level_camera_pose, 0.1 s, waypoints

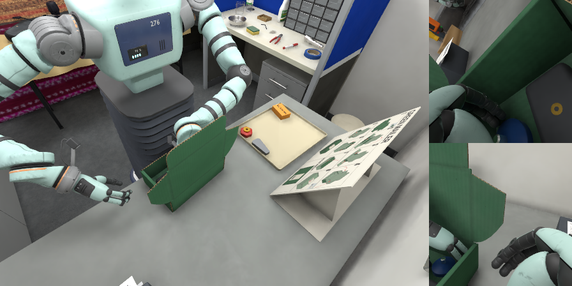R -231 539 299, 44 77 46, 72 0 -69, 30, tips 13 18 104, 18 60 105, 3 61 105. L -87 646 356, 13 99 -5, 38 0 92, 55, tips 13 -5 105, 17 -72 106, 3 -72 106. Base. Camera 1484, 2 75 66, 100 -3 0
R442635325544577546572500431030t500500500i500500500m500500500 L478662339513599495538500592055t500500500i500500500m500500500 B500500500

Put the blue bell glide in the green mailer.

R442635325544577546573499431031t500499500i501500500 L478653339512599495538500593054t500498500i500499500m500499500 B501501500
